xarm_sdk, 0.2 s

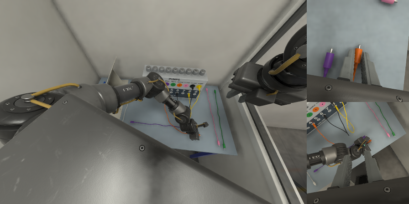R 388 -109 1352, 34 0 -94, 0 -100 0, 25. L 421 -160 871, 22 -53 -82, -92 -39 0, 14. Base. Head 28 58. Camera 111 32 1609, 46 25 -85, 47 -88 0
right.set_servo_cartesian([388.3, -109.5, 1351.7, -179.8, -20.1, -0.2])
right.set_gripper_position(191)
left.set_servo_cartesian([420.6, -159.7, 870.6, -179.8, -34.9, -67.4])
left.set_gripper_position(106)
base.move(0.0, 0.0, 0.0)
head.move(28.0, 58.3)

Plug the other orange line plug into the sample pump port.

right.set_servo_cartesian([388.2, -109.1, 1351.7, -179.9, -20.1, -0.2])
left.set_servo_cartesian([420.6, -159.5, 869.9, -179.8, -34.9, -67.4])
left.set_gripper_position(94)
head.move(28.0, 58.1)
